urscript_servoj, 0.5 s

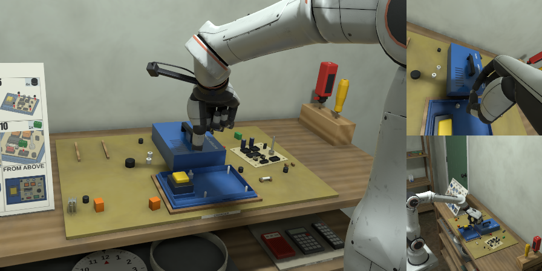R joints 2 -2 115 -46 48 46, 593 -83 904, 0 1 -100, 76 -65 -1, 0, tips 25 52 154, 26 80 156, 9 64 89, -15 61 80, -31 59 72. Torso joints 346. Base. Camera -108 389 1310, 75 -52 -41, -53 -84 9
servoj([0.0394, -0.0410, 2.0121, -0.7948, 0.8442, 0.7942])
rq_move(255)
set_thumb([0.025, 0.052, 0.154])
set_index([0.026, 0.080, 0.156])
set_middle([0.009, 0.064, 0.089])
set_ring([-0.015, 0.061, 0.080])
set_little([-0.031, 0.059, 0.072])
set_torso([0.346])
set_base([0.000, 0.000, 0.0000])

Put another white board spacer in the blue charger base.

servoj([0.2338, -0.0824, 2.1361, -0.6897, 0.6532, 0.6678])
rq_move(254)
set_thumb([0.025, 0.057, 0.151])
set_index([0.027, 0.076, 0.154])
set_middle([0.009, 0.063, 0.090])
set_ring([-0.015, 0.061, 0.079])
set_little([-0.030, 0.059, 0.072])
